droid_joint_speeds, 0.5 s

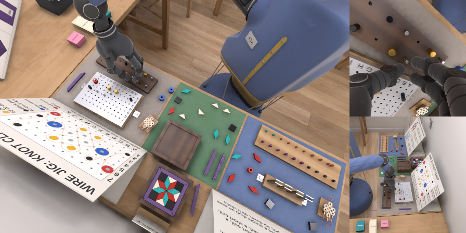R joints 135 35 -121 109 -64 43 13, 687 -128 56, -11 23 -97, -87 45 20, 8, tips 0 -16 177, 15 15 178, -15 14 178. Torso joints 324. Base. Camera 757 255 634, -22 -26 -94, -86 50 6

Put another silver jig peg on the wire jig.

[-0.03, 0.01, 0.00, 0.01, 0.01, -0.03, 0.01, 0.94, 0.000, 0.000, 0.000, 0.000, 0.000, 0.000, 0.000, 0.000, 0.000, 0.000, 0.000, 0.000, 0.000]
